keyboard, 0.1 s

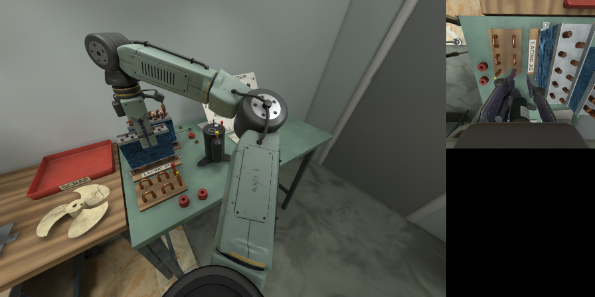R -250 286 403, 0 100 1, -54 -1 84, 24. Base. Head -9 39. Camera 484, 0 63 78, 100 0 0

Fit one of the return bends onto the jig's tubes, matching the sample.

> d4 f22 s5 x1
